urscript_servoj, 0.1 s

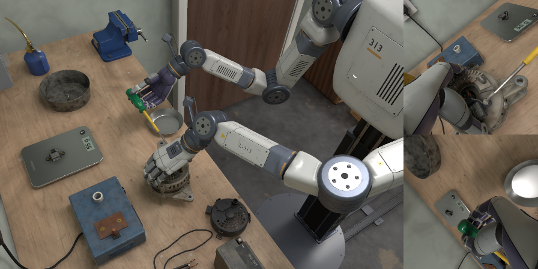R joints 6 12 29 109 27 -68 140, 574 -455 178, 99 12 -2, 2 -27 -96, 19, tips 16 33 123, 20 68 125, 4 67 125, -13 65 122, -28 64 109. L joints 69 -10 -91 60 38 -62 76, 591 -207 108, -3 -14 -99, -99 15 1, 96, tips 19 23 119, 22 -108 123, 4 -106 126, -12 -103 123, -27 -96 107. Torso joints 846. Base. Camera 833 280 914, -38 -52 -77, -85 53 6
servoj([0.0982, 0.2057, 0.5107, 1.8953, 0.4700, -1.1931, 2.4454]) # right
rq_move(205) # right
set_thumb([0.016, 0.033, 0.123]) # right
set_index([0.020, 0.068, 0.125]) # right
set_middle([0.004, 0.067, 0.125]) # right
set_ring([-0.013, 0.065, 0.122]) # right
set_little([-0.028, 0.064, 0.109]) # right
servoj([1.2094, -0.1804, -1.5867, 1.0434, 0.6676, -1.0795, 1.3303]) # left
rq_move(0) # left
set_thumb([0.019, 0.023, 0.119]) # left
set_index([0.022, -0.108, 0.123]) # left
set_middle([0.004, -0.106, 0.126]) # left
set_ring([-0.012, -0.103, 0.123]) # left
set_little([-0.027, -0.096, 0.107]) # left
set_torso([0.846])
set_base([0.000, 0.000, 0.0000])

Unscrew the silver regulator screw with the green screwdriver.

servoj([0.0977, 0.2035, 0.5099, 1.8855, 0.4698, -1.1839, 2.4409]) # right
rq_move(243) # right
set_thumb([0.016, 0.056, 0.113]) # right
set_index([0.021, 0.053, 0.121]) # right
set_middle([0.005, 0.057, 0.121]) # right
set_ring([-0.013, 0.062, 0.121]) # right
servoj([1.2000, -0.1763, -1.5985, 1.0471, 0.6440, -1.0694, 1.3474]) # left
set_thumb([0.011, -0.021, 0.125]) # left
set_index([0.018, -0.065, 0.127]) # left
set_middle([0.007, -0.079, 0.126]) # left
set_ring([-0.010, -0.092, 0.124]) # left
set_base([0.000, 0.000, 0.0001])
